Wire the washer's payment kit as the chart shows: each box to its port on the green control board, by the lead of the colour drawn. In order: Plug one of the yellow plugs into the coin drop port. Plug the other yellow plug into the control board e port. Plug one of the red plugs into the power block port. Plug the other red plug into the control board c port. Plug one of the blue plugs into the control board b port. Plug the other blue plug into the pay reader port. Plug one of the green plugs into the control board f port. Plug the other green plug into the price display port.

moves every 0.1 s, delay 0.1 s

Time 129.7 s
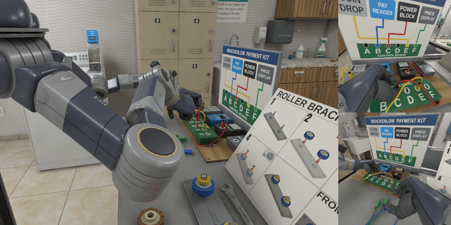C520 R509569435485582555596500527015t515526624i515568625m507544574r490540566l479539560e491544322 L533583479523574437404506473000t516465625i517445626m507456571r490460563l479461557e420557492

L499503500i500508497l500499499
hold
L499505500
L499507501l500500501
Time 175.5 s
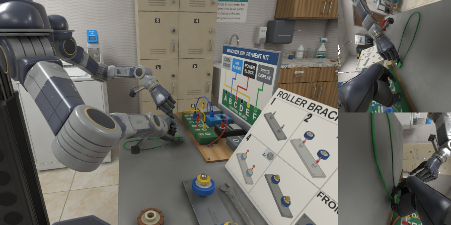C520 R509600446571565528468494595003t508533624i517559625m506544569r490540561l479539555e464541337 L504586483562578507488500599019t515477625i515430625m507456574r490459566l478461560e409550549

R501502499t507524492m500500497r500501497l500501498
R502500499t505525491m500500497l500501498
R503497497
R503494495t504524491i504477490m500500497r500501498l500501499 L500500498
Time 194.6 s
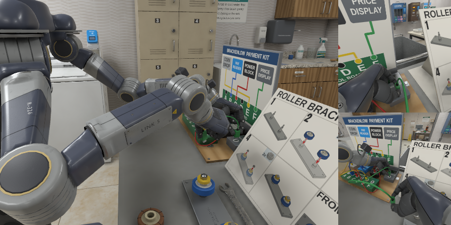C520 R527568400484582555596500528005t507532624i516559625m506545563r490543556l478542551e452548314 L563583434517585450402510484006t516468625i516439626m507455563r490457556l478458551e458559487

L499499501498498503500
L499499501497496504500
L500499500497496504500
L499500500498496504500
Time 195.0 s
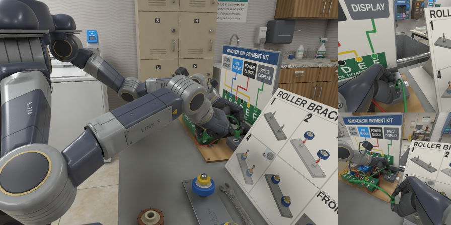C520 R527568400484582555596500528005t507532624i516559625m506545563r490543556l478542551e452548314 L564584434515584448402504480006t514468624i516439626m507455563r490457556l478458551e458558486

L499499500497496504500
L499499500497497504500
L499500501498498503500
L499500501498498502500
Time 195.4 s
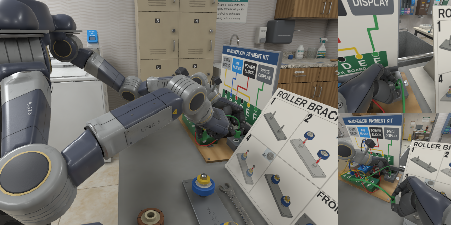C520 R527568400484582555596500528005t507532624i516559625m506545563r490543556l478542551e452548314 L564584433512583445403498475006t514468624i516439626m507455563r490457556l478458551e460557485

L499499501
hold
hold
L498499501501501498500
L498499501501502497500
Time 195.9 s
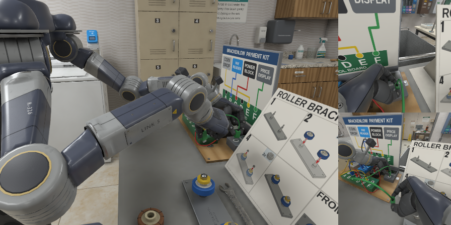C520 R527568400484582555596500528005t507532624i516559625m506545563r490543556l478542551e452548314 L564584434512582444404496474006t514468624i516439626m507455563r490457556l478458551e460557484

L498500501501502496500
L497500501501502496500
L497501501501502497500
L498501501501502497500
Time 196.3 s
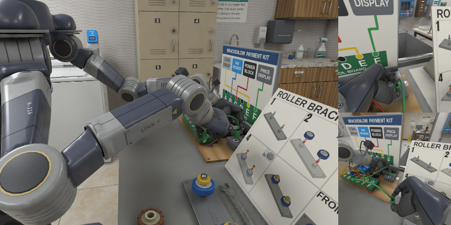C520 R527568400484582555596500528005t507532624i516559625m506545563r490543556l478542551e452548314 L563584434514582445403501476006t514468624i516439626m507455563r490457556l478458551e458558485

L498503501
L499504501
L499504501
L498504500t500488497
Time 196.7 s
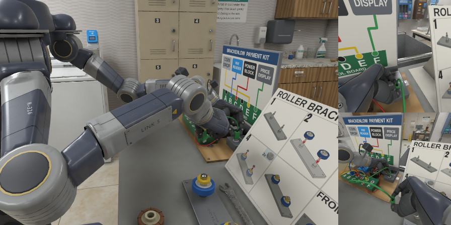C520 R527568400484582555596500528005t507532624i516559625m506545563r490543556l478542551e452548314 L563585434516583446403504478006t514468624i516439626m507455563r490457556l478458551e457559486

Lt500486496i502515495
Lt500484495i502518494
L499503501t501481494i503519493
Lt502479493i504521492
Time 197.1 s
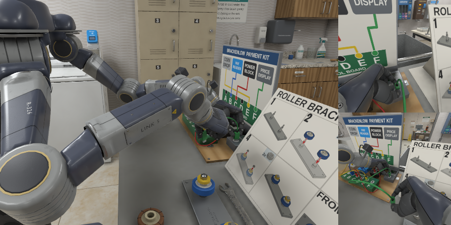C520 R527568400484582555596500528005t507532624i516559625m506545563r490543556l478542551e452548314 L563585434516582446403505478006t514468624i516439626m507455563r490457556l478458551e457560485

Lt502477491i504523490
hold
Lt502476491i499523490
Lt503476491
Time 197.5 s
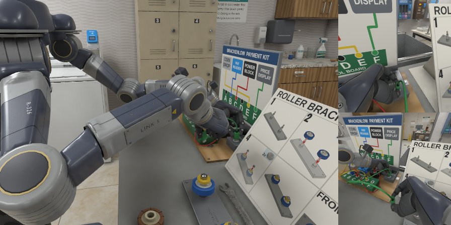C520 R527568400484582555596500528005t507532624i516559625m506545563r490543556l478542551e452548314 L563586434516582446402504478005t514468624i522441626m507455563r490457556l478458551e457560485

hold
L499503500500499500500t508470488i498528487
L498504500501497499500t510469486i499529485
L498507500501497498500
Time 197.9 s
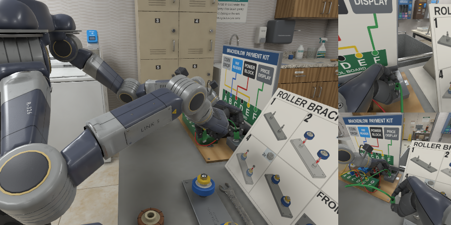C520 R527568400484582555596500528005t507532624i516559625m506545563r490543556l478542551e452548314 L563586434516582446403504478004t510467624i521442626m507455563r490457556l478458551e457560485

L497509500t512469486
L497511501501500499500t511468486i504528486
L497513501501500498500
L496515501502499498500
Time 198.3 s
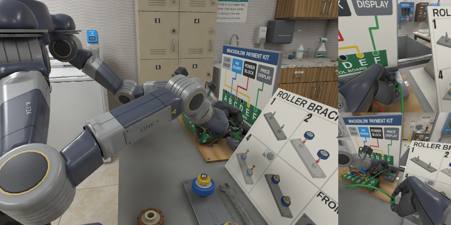C520 R527568400485582555596500528005t507532624i516559625m506545563r490543556l478542551e452548314 L563586433521582446403509475005t512468624i517442625m507455563r490457556l478458551e456561485

L496517501502499499500
L497518501t507468487i505530485
L498517501501500502500
L498516501
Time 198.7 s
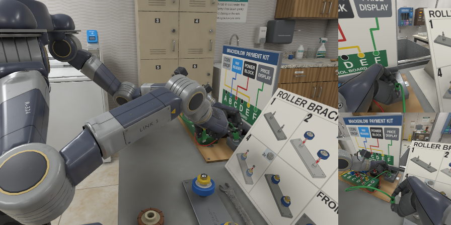C520 R527568400485582555596500528005t507532624i516559625m506545563r490543556l478542551e452548315 L563586433525581447404514475005t512468624i517442625m507455563r490457556l478458551e454564485

hold
hold
hold
hold
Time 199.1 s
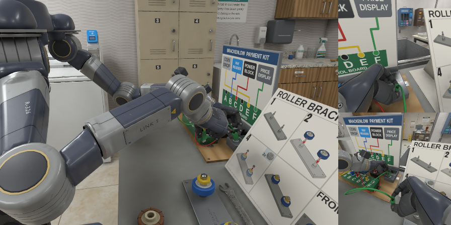C520 R527568400485582555596500528005t507532624i516559625m506545563r490543556l478542551e452548315 L563586433525581447404514475006t511470625i517443625m507455563r490457556l478458551e453564486

hold
L499511501
L499508501
L499506501501499503500
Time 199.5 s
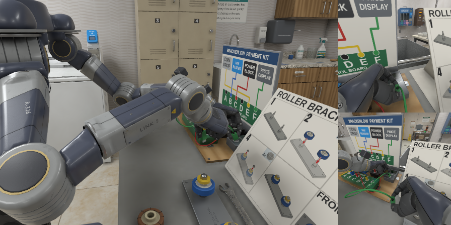C520 R527568400485582555596500528005t507532624i516559625m506545563r490543556l478542551e452548315 L563586433525581447404514475007t511471625i517444624m507455563r490457556l478458551e454564485

L499504501501498503500
L499504501500497503500
L499505501500497503500
L499505501500497504500
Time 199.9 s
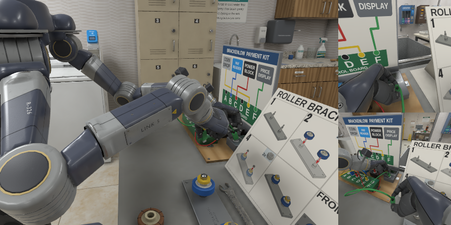C520 R527568400484582555596500528005t507532624i516559625m506545563r490543556l478542551e452548315 L563586434524582448404511473007t510471625i517444624m507455563r490457556l478458551e454563485

L500505501500496504500
L500505501500496504500
L500505502500496504500
L500505502500496504500
